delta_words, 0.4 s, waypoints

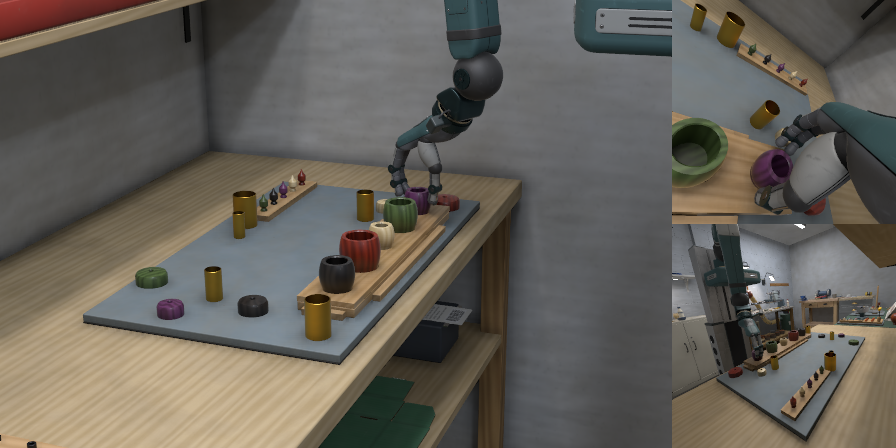R 123 552 1758, 0 100 0, -65 0 76, 53, tips 15 13 125, 24 81 126, 7 81 126. Base. Camera 623, -1 33 95, 100 2 0

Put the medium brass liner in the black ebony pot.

R up 28 open 1t500499500i500500500 B500500500
